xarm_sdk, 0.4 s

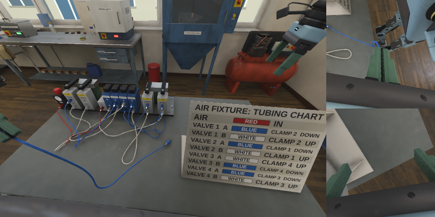R 622 -363 1189, 6 17 -98, 95 -30 0, 110. L 255 271 1211, -23 -63 -74, -94 35 0, 2. Base. Head 5 44. Camera 169 7 1370, 72 6 -69, 9 -100 0
right.set_servo_cartesian([621.6, -362.7, 1189.0, 179.9, -10.3, 72.3])
right.set_gripper_position(850)
left.set_servo_cartesian([255.4, 270.5, 1210.9, -179.9, -42.1, -110.6])
left.set_gripper_position(19)
base.move(0.0, 0.0, 0.0)
head.move(5.0, 44.0)

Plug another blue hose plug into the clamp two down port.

right.set_servo_cartesian([621.4, -362.9, 1189.1, 179.8, -10.3, 72.3])
left.set_servo_cartesian([263.7, 329.1, 1131.1, -180.0, -43.4, -113.5])
left.set_gripper_position(0)
head.move(5.1, 43.9)
